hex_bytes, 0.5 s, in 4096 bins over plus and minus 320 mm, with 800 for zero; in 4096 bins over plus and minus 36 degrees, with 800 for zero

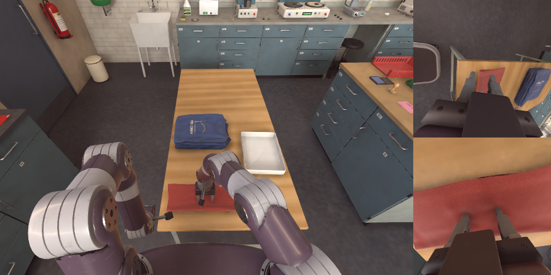R -7 947 434, 0 100 -1, 100 0 1, 60. L -234 831 300, -8 88 47, 0 -47 88, 31. Base. Head 0 48. Camera 1765, 0 74 67, 100 0 0

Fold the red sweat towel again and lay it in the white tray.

8058028018008008007D5801801802800800800AB3800800800800800
